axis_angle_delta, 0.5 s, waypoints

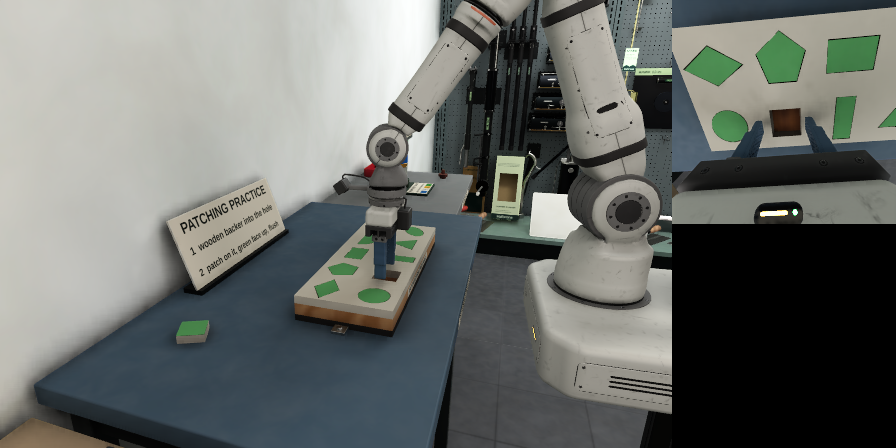R 437 66 70, 0 0 -100, -6 -100 0, 60. Base. Camera 294 863 420, 27 -91 -32, -96 -28 -1

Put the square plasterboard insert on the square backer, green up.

position: 15.7 11.8 1.7; rotation: 0.01 0.02 1.00 13.9; gripper: 6.4
base: 0.0 0.0 0.0
